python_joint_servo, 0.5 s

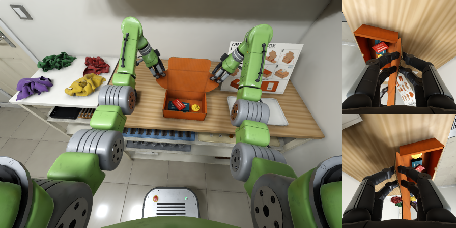R joints 14 43 31 46 93 -155 -97, 668 -236 1075, 13 39 -91, -95 32 0, 0, tips 18 -10 146, 18 4 145, -18 10 146, -18 -5 145. L joints -4 57 18 38 76 -136 -111, 701 52 1075, 3 -41 -91, 100 9 0, 0, tips 18 8 146, 18 -6 146, -18 -11 146, -18 3 145. Torso joints 735. Base. Head 0 56. Camera 107 -1 1569, 56 0 -83, 0 -100 0
right.servo_j([0.239, 0.745, 0.548, 0.804, 1.617, -2.703, -1.685])
right.gripper.move(0.000)
right.move_thumb(0.018, -0.010, 0.146)
right.move_index(0.018, 0.004, 0.145)
right.move_middle(-0.018, 0.010, 0.146)
right.move_ring(-0.018, -0.005, 0.145)
left.servo_j([-0.071, 1.001, 0.313, 0.655, 1.331, -2.379, -1.932])
left.gripper.move(0.000)
left.move_thumb(0.018, 0.008, 0.146)
left.move_index(0.018, -0.006, 0.146)
left.move_middle(-0.018, -0.011, 0.146)
left.move_ring(-0.018, 0.003, 0.145)
torso.move(0.735)
base.move(0.000, 0.000, 0.000)
head.move(-0.001, 0.977)

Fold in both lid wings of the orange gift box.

right.servo_j([0.206, 0.446, 0.790, 1.000, 1.476, -2.627, -1.311])
right.gripper.move(0.001)
right.move_thumb(0.018, 0.000, 0.141)
right.move_index(0.018, -0.010, 0.138)
right.move_middle(-0.018, -0.005, 0.139)
right.move_ring(-0.018, 0.008, 0.139)
left.servo_j([-0.111, 0.654, 0.618, 0.877, 1.257, -2.393, -1.458])
left.move_thumb(0.018, -0.002, 0.142)
left.move_index(0.018, 0.009, 0.139)
left.move_middle(-0.018, 0.003, 0.140)
left.move_ring(-0.018, -0.010, 0.138)
head.move(-0.003, 0.977)
